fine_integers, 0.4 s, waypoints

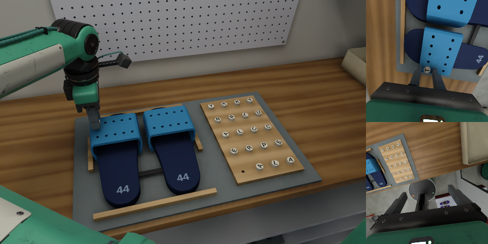R 488 -184 400, 0 0 -100, 0 -100 0, 110. L 596 427 95, 0 0 -100, -100 -9 0, 28. Camera 75 304 565, 71 -13 -69, -15 -99 3
48830,-18436,39986,31403,-16,-33,11000,59574,42729,9515,23172,-21150,15,2829

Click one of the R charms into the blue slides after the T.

48839,-18486,39963,31414,-19,-21,11000,59561,42721,9978,23162,-21143,12,2818
